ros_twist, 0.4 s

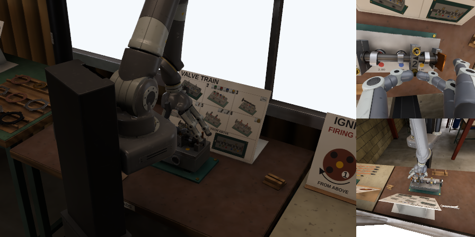R 371 169 161, 7 -16 -99, 38 -91 17, 6, tips 0 -17 158, 30 100 175, 0 12 160, -30 99 175. Base. Camera -540 -967 1078, 53 68 -51, 79 -62 0

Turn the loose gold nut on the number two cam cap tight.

twist: {linear: {x: 0.002, y: 0.003, z: -0.002}, angular: {x: 0.00, y: 0.00, z: 1.25}}
gripper: {position: 0.012}
thumb: {thumb_x: 0.000, thumb_y: -0.022, thumb_z: 0.006}
index: {index_x: 0.000, index_y: 0.000, index_z: 0.000}
middle: {middle_x: 0.000, middle_y: 0.027, middle_z: 0.009}
ring: {ring_x: 0.000, ring_y: 0.000, ring_z: 0.000}
cmd_vel: {linear: {x: 0.000, y: 0.000}, angular: {z: 0.000}}
